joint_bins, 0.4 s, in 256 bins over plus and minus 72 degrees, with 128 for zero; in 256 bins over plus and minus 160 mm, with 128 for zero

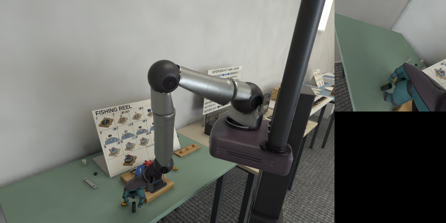R joints -49 75 -9 111 19 -38 18, 406 230 42, 0 0 -100, 98 22 0, 19, tips 15 23 125, 15 70 125, 6 44 75, -10 40 66, -21 39 60. Torso joints 938. Base. Camera 17 857 732, 36 -86 -35, -91 -41 6

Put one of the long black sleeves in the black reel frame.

128 128 128 128 128 128 128 16 128 136 128 128 121 129 128 128 128 128 128 128 128 128 128 128 128 128 128
